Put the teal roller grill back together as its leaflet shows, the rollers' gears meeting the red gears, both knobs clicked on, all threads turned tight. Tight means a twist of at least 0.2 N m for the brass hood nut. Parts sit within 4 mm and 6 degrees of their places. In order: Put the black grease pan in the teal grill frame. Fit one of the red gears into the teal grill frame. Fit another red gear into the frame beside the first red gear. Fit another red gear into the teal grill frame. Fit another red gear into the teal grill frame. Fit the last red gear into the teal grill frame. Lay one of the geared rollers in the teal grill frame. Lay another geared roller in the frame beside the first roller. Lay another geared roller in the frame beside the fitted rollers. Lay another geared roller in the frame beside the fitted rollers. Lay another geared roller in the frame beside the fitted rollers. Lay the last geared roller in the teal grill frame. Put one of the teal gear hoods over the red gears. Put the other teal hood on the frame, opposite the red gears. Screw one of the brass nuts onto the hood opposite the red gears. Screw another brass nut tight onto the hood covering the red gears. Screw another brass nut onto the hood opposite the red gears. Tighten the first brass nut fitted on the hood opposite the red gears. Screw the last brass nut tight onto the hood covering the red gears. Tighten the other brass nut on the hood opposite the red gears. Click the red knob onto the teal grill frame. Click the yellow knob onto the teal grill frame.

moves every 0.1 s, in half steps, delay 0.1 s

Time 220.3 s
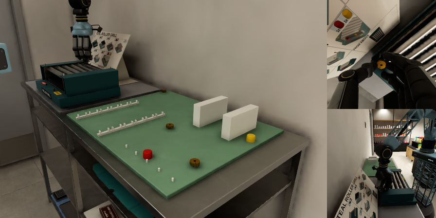C521 R396553597500600500493500400022t500477676i530514676m500522678r470511676e357411515

R501492498500428500500t500493500i500510501m500507500r500510501
R501492498500408500500t500490500i500513501m500508500r500516501e547488486
R501494498500400500500t500493500i500511501m500505500r500514502e553490485
R502498501500396500500t500497500i500507501m500501500
R500498500500396500500r500504501
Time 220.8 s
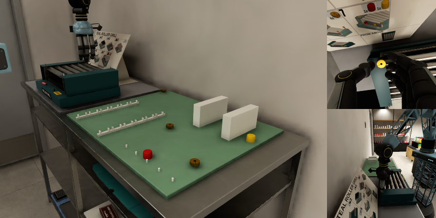C521 R396552597500600500560500420038t500468676i530526678m500530678r470526678e368409512

R500498500500396500500r500502500
R501500498499398502500
R501500498499398502500
R500500500499396502500
R500500500500396500500
